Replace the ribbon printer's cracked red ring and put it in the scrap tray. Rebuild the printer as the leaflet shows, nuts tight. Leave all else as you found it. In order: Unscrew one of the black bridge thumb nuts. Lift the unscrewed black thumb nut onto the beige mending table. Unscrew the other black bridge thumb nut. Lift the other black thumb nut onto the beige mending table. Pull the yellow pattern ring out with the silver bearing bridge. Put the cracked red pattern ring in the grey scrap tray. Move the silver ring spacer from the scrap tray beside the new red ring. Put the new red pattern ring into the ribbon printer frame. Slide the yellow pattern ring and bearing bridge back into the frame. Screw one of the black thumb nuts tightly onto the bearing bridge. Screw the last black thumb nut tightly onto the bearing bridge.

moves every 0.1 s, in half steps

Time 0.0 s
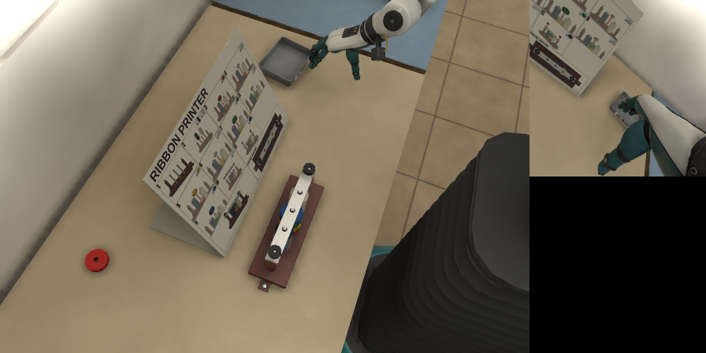C560 R559710452500600500405500532096t515488623i521606624m504606625r487607622l472604602e624595452

R501496497
R503484497
R503466495
R501446496
R501436497
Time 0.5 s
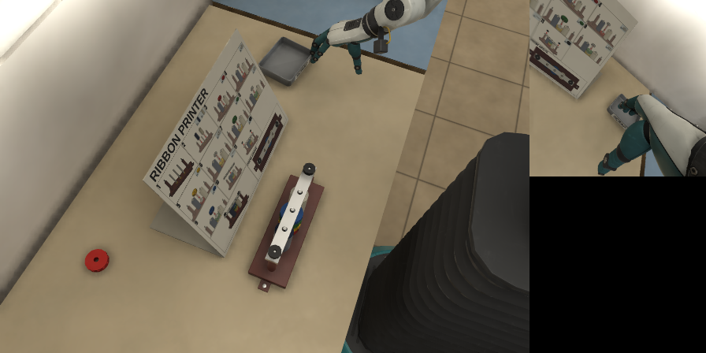C560 R559705452500600500405500533096t515488623i521606624m504606625r487607622l472604602e629593453

R503438497
R503452497
R501468497
hold
hold
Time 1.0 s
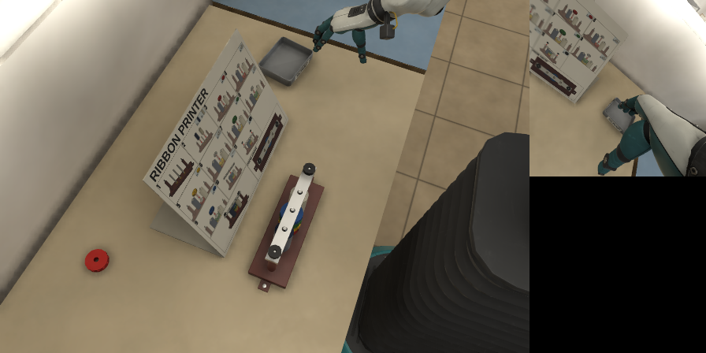C560 R560695452500600500405500532096t515488623i521606624m504606625r487607622l472604602e638589454

hold
hold
hold
R501494496
R501492496
hold
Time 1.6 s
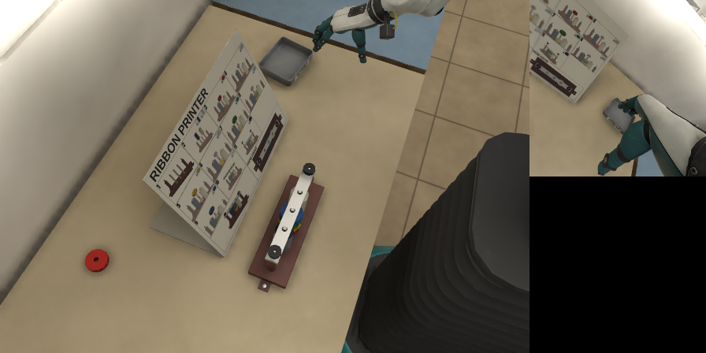C560 R559695452500600500405500532096t515488623i521606624m504606625r487607622l472604602e638589454

hold
hold
B499502502
B495507507
B489514515
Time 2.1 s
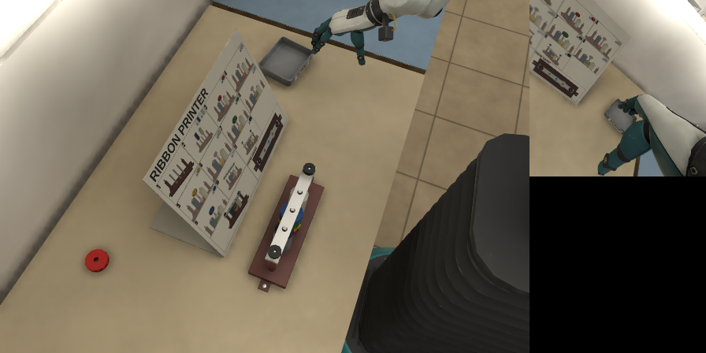C560 R558695449500600499405500531096t515488623i521606624m504606625r487607622l472604602e638589453

B483522524
B478529531
B473534537
B469538541
B466541545
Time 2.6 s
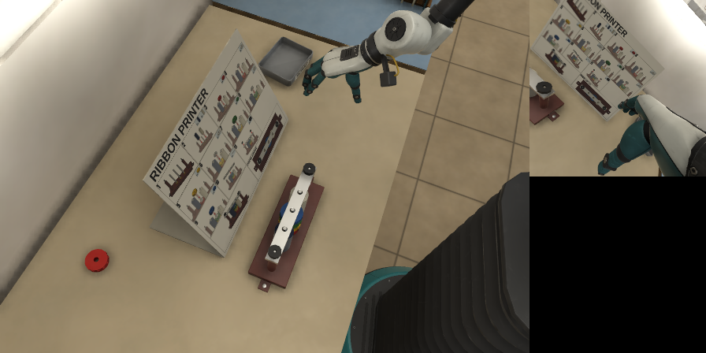C560 R552695414500600500402500518096t515488623i521606624m504606625r487607622l472604602e631589432

B465543548
B465544549
B465544548
B466542546
B469538543
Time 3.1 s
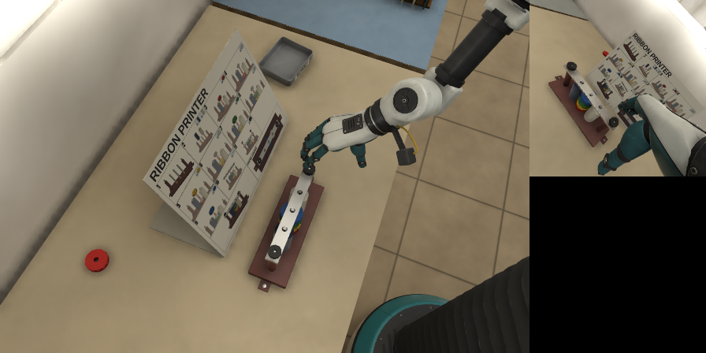C560 R550695369500600500400500500096t515488623i521606624m504606625r487607622l472604602e624589400

B472534539
B477529532
B482524525
B488516517
B493509510
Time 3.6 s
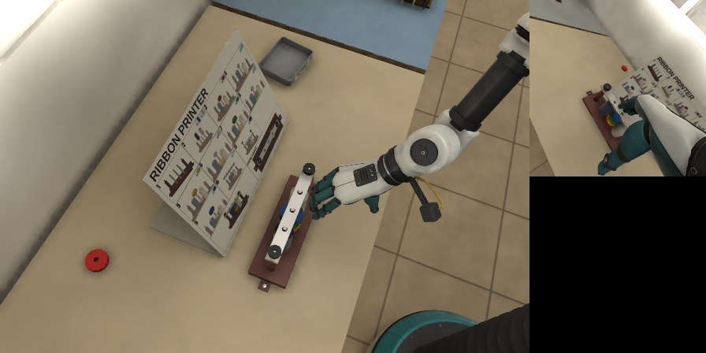C560 R553694345500600500400500490096t515488623i521606624m504606625r487607622l472604602e624589381

hold
hold
hold
hold
hold
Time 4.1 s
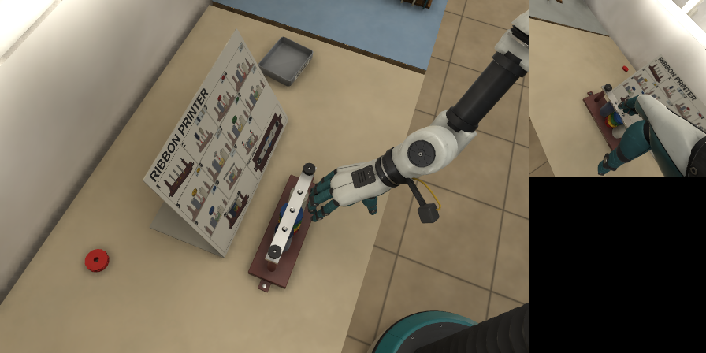C560 R553695345500600500400500490096t515488623i521606624m504606625r487607622l472604602e624589380

hold
hold
hold
hold
E492500
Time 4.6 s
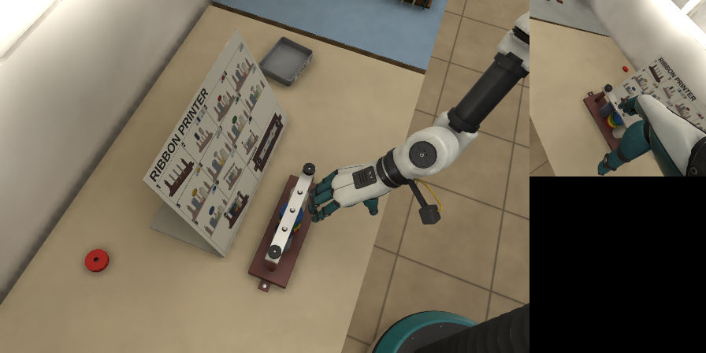C560 R553695344500600500400500490096t515488623i521606624m504606625r487607622l472604602e624589380

E469501
R502496496 E436502
E404503
E382504
E375504
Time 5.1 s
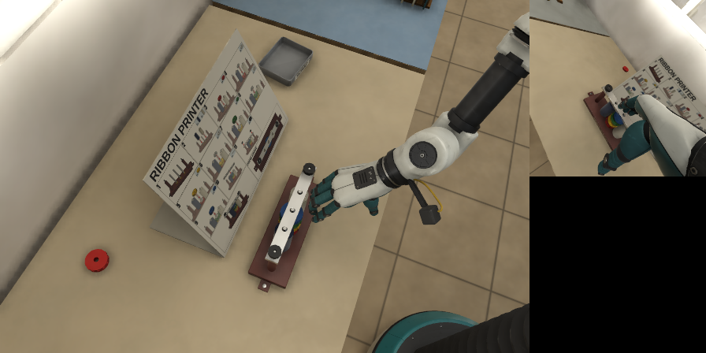C560 R553695344500600500400500490096t515488623i521606624m504606625r487607622l472604602e624589379

E386504
E412503
E447502
hold
hold
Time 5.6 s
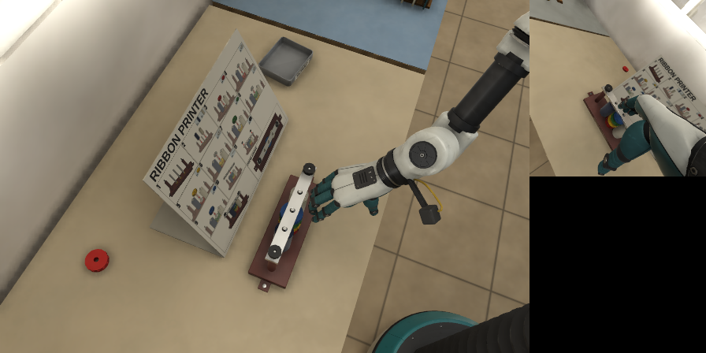C560 R553695344500600500400500490096t515488623i521606624m504606625r487607622l472604602e624589379

hold
hold
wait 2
R486478521503504507500t500506501i500494501m500493500r500493500l500495503
R469460548508508517500t500512501i500488501m500488500r500488500l500491505
R462446567509510521500t500512501i500486501m500488500r500488500l500491504
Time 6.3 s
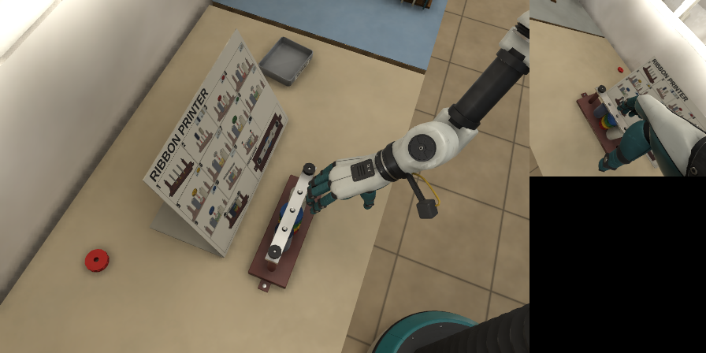C560 R551692347497600501400497492095t515492624i521601625m504602625r488602622l472602604e627590382

R465444575510512522500t500512500i500489500m500488500r500488500l501490504
R469440582510514522500t500512500i500489500m500488500r500488500l501492503
R471440588513516523500t500512500i500489500m500488500r500488500l500490502
R476440594513518523500t500512500i500489500m500488500r500488500l500488501
R483444596514520520500t501515499m500496500r500495500l500494500
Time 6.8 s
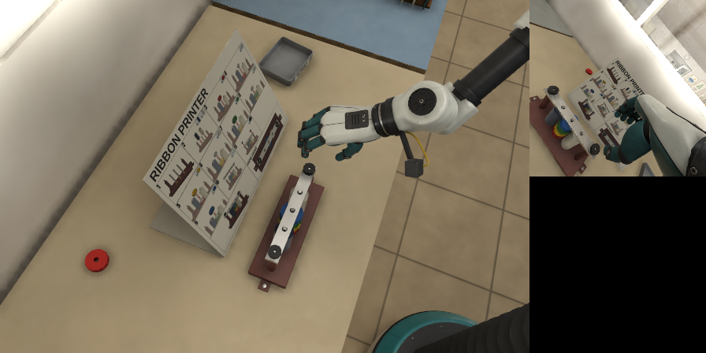C560 R541678369479597512402478502055t515511624i521581626m504582625r488582622l473585610e640596391

R492450599511520517500t500502500m500496500r500496500
R499454601511522514500t500504499i500495499m500497499l500498500
R507466597510524512500t502525494i500484497m500489498
R513474592510524510500t499500500i500499500m500499500
R519488587507524505500t499492501i500505501
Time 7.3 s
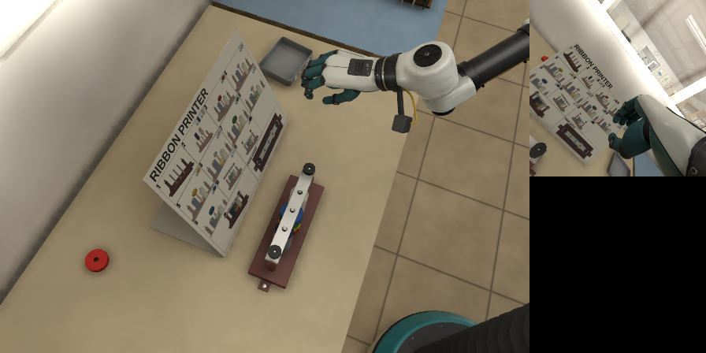C560 R540668395470592526408465518022t516532622i521567624m504572624r488577622l472579610e653610397

R522498578504522502500i500509501
R524512565500520497500
R524522552499518496500e519582492
R522534536497514493500e509598482
R518544522494510489500
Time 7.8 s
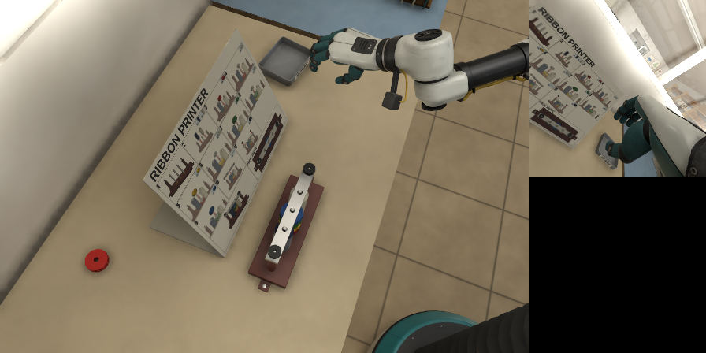C560 R546671414477592532412466535043t515518624i521575625m504576625r488577622l472578610e660632396

R513552503489506486500
R506554488489502486500
R497552471487498487500
R493552459486494486500
R486548447486490486500
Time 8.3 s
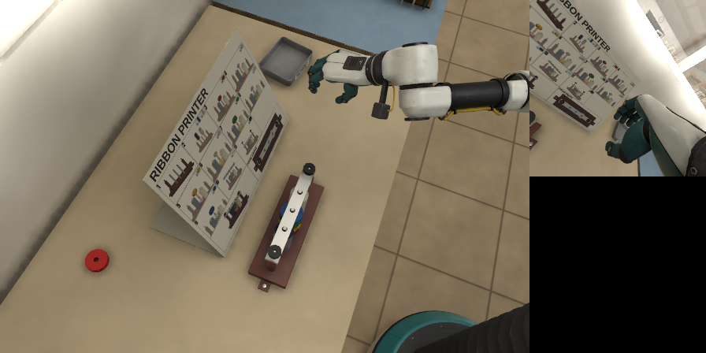C560 R547686410489597521409482538043t515518624i521575625m504576625r488577622l472578610e655654386

R481546438484486487500
R477540431486484489500
R475532428487482490500
R474524423485480491500
R475518425487480493500
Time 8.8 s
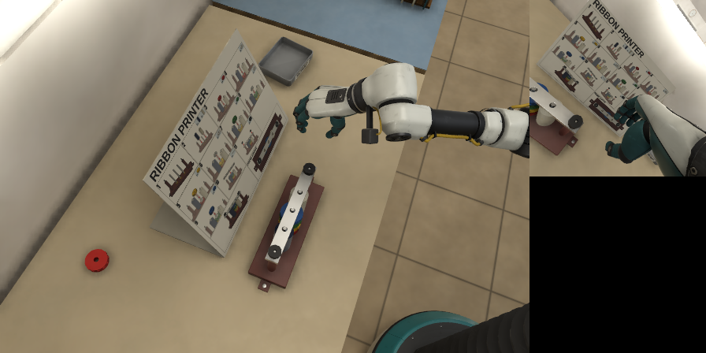C560 R541696392497600507403495526043t515518624i521576625m504576625r488577622l472578610e644667373

R476514429488480494500
R480508437492484496500
R486502457493488498500
R495500481
R501498494
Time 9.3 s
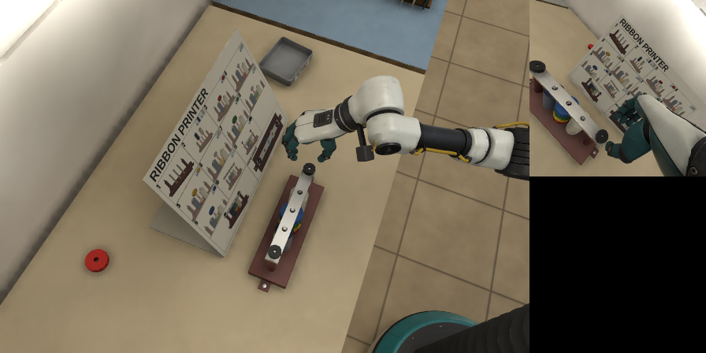C560 R537699380500600500401500514043t515518624i521576625m504576625r488577622l472578610e638671365

hold
hold
R502516493
R504534489
R506544485
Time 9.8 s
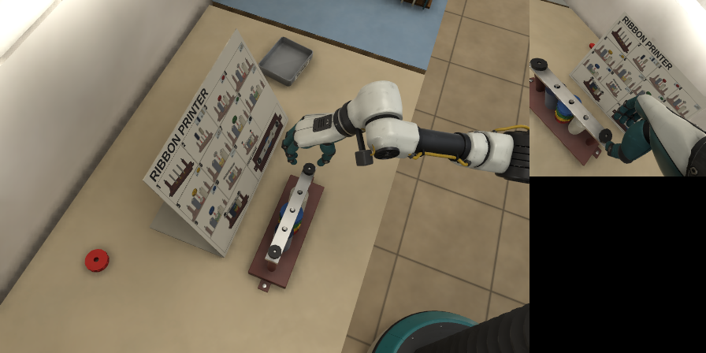C560 R537703378500600500401500514043t515518624i521576625m504576625r488577622l472578610e638672364

R504536489
R499522493
R491506502
R482496519
R474496534
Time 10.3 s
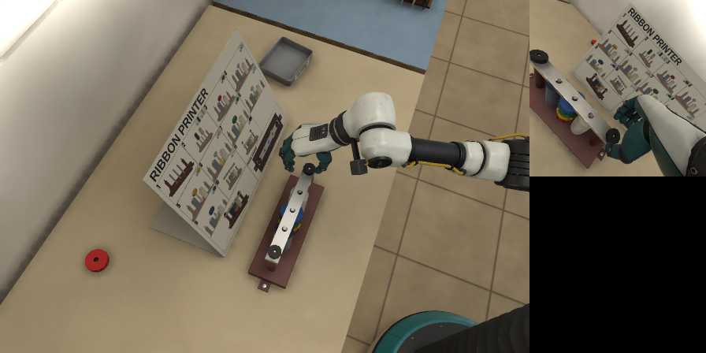C560 R536709379500600500401500514046t515515624i521576625m504576625r488577622l472578610e637674361

R459494526t500504500
R450494502t500508500
R461496467t502510500
R482496445501500502500t505509500
R513496443t507505500
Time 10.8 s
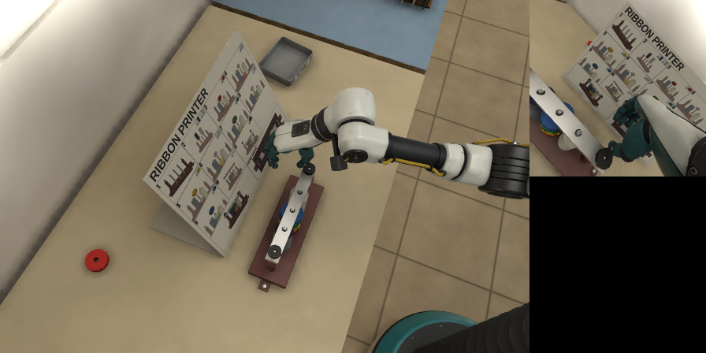C560 R527709378500600500401500513038t512522624i521576625m504576625r488577622l472578610e628672355

R539496463t505499500
R550496501t501497500
R542498530t499496500
R517496546
R489496550t495497500
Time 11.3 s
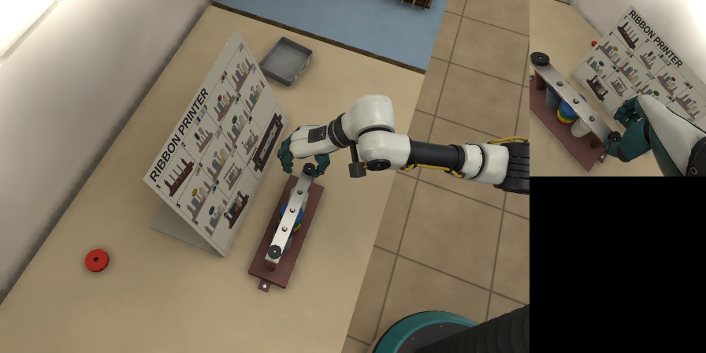C560 R535709378500600500401500514045t521515624i521576625m504576625r488577622l472578610e637674360

R461496531t492502500
R447496502t493508500
R457496466t497509500
R482494445t502509500
R514496445t506506500
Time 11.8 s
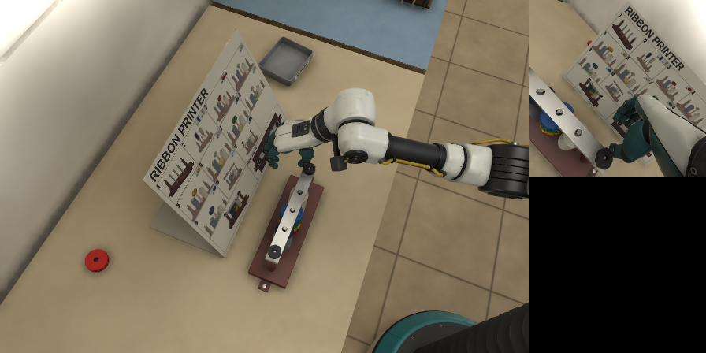C560 R527709380500600500401500513042t507518624i521576625m504576625r488577622l472578610e628672355

R540498460t508501500
R550498498t505497500
R541496528t502496500
R515496547t499495500
R486496550
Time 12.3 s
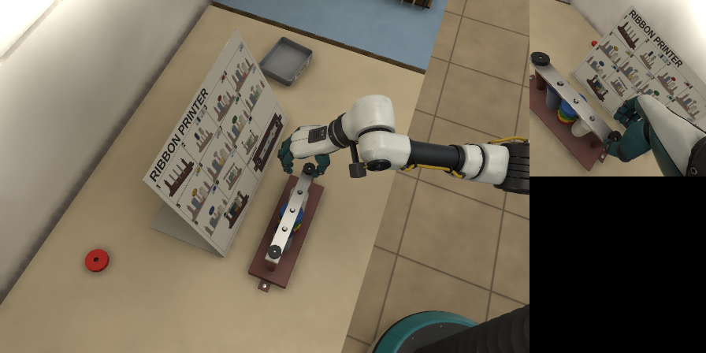C560 R535709378500600500401500514045t521516624i521576625m504576625r488577622l472578610e637674360

R462496533t492501500
R448496503t493508500
R457494466t497509500
R479494445t502510500
R511494444t507507500
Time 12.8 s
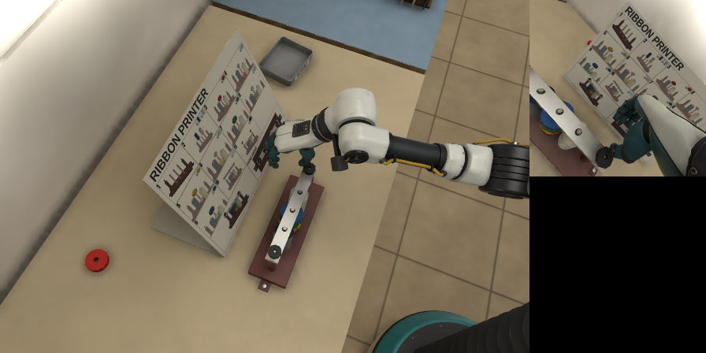C560 R527709380500600500401500513042t506519623i521576625m504576625r488577622l472578610e628672355

R538498461t509500501
R549496497t506497501
R541496528t503496501
R515496547t500495500
R487498551t495495500
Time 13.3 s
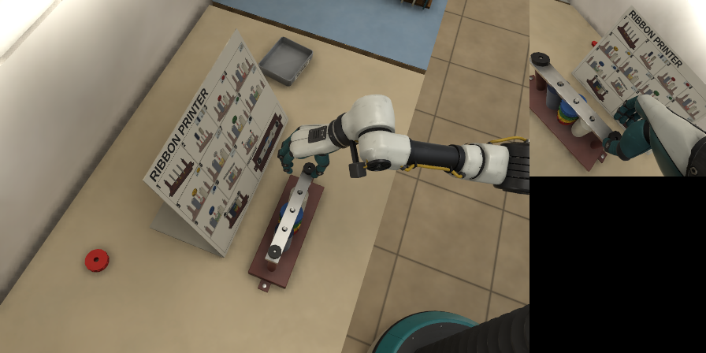C560 R535708378500600500401500514043t523517625i521576625m504576625r488577622l472578610e637674360

R462498533t491500499
R448496506t491508499
R455494467t496510499
R477494444t501510500
R510494443t506507500
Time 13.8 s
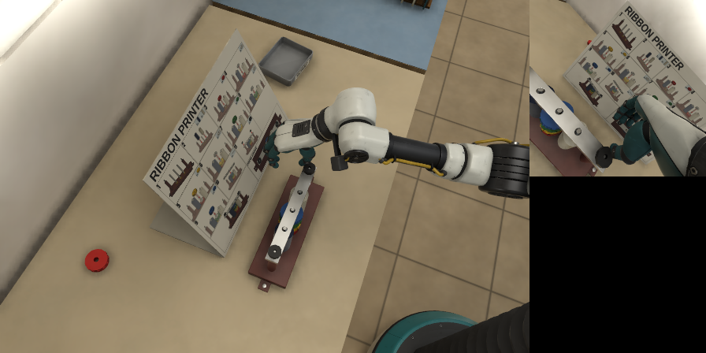C560 R527708379500600500401500513039t506521623i521576625m504576625r488577622l472578610e628672355

R538498459t509501501
R552498497t506497501
R544498526t503496501
R524496527t500495501
hold
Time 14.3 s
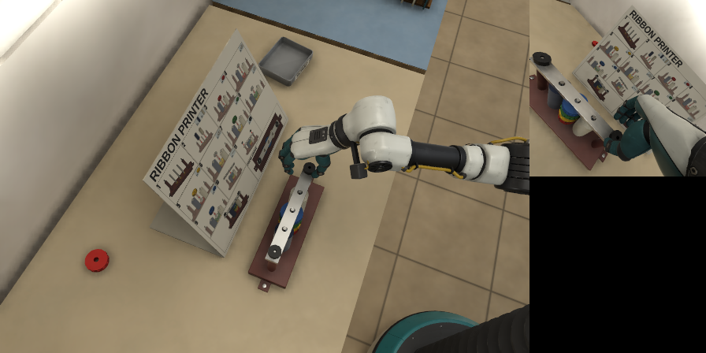C560 R536709377500600500401500514041t520520624i521576625m504576625r488577622l472578610e638675360

Rt494497500
Rt495499500
hold
Rt497501499
R500496503t498502499
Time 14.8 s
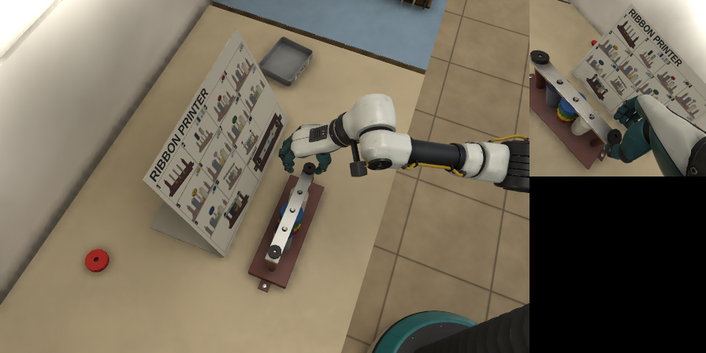C560 R536709377500600500401500514045t514515625i521576625m504576625r488577622l472578610e638674361

R491496520t499503499
R481496536
R463496527t500506500
R452496501t501508500
R459496466t502506500
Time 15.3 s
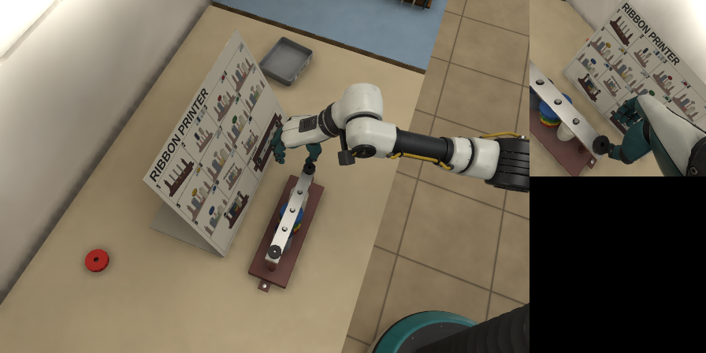C560 R531709383500600500401500514045t511516624i521576625m504576625r488577622l472578610e630671358

R482494445t504506500
R514496445t506503500
R541498462t504498501
R551498500t501497500
R542498530t500497500
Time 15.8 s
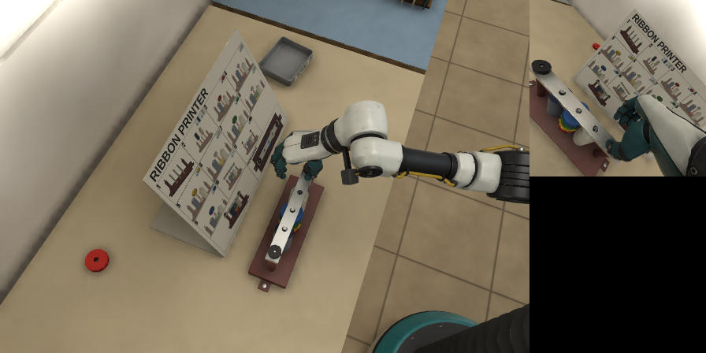C560 R531708373500600500401500514040t516521624i521576625m504576625r488577622l472578610e634675357

R515496547t499497500
R489496550t495497500
R464496532t492502500
R448496503t493508499
R458496467t498510499
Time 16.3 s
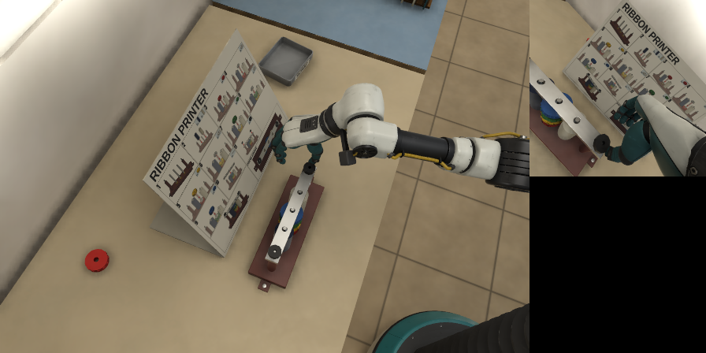C560 R530709383500600500401500514049t510512624i521576625m504576625r488577622l472578610e630671359

R479496445t502510500
R511496444t506507500
R538498459t508500501
R552496497t505497501
R544496529t503495501
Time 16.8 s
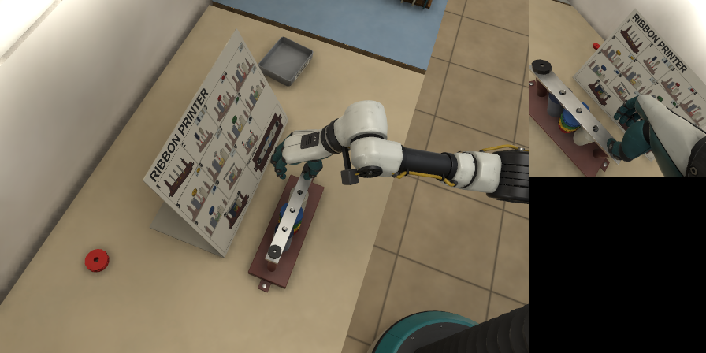C560 R533708374500600500401500514038t516523624i521576625m504576625r488577622l472578610e635675357

R516498549t500495501
R487498551t496496500
R460496533t492500500
R447496502t493507499
R455494467t497509499
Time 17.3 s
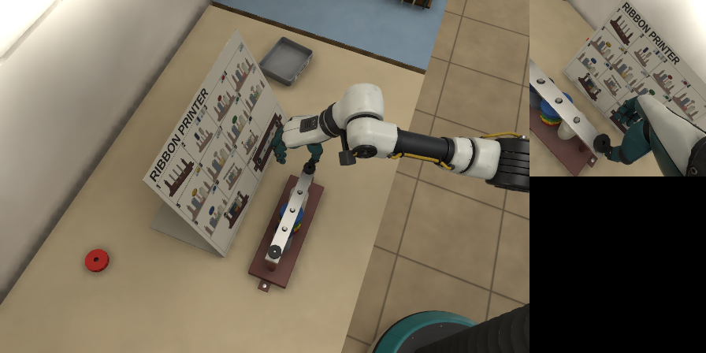C560 R530709383500600500401500514049t510511624i521576625m504576625r488577622l472578610e630671358

R479494445t502509499
R511496444t506505500
R539498463t506499501
R550496498t504498501
R546496525t502497501
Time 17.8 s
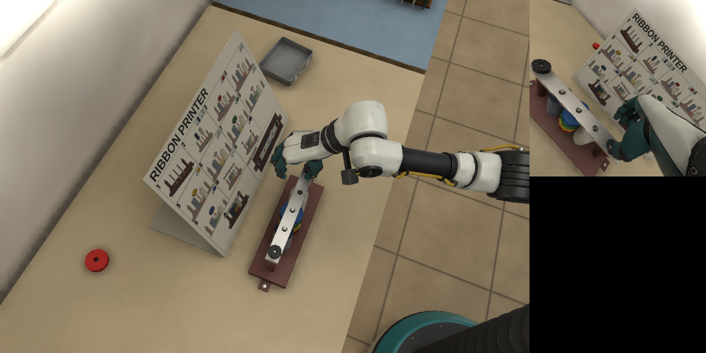C560 R533709374500600500401500514040t516521624i521576625m504576625r488577622l472578610e635675357

R537494524t500497500
R528492509t497498500
R516492497t498499500
R506494495
hold
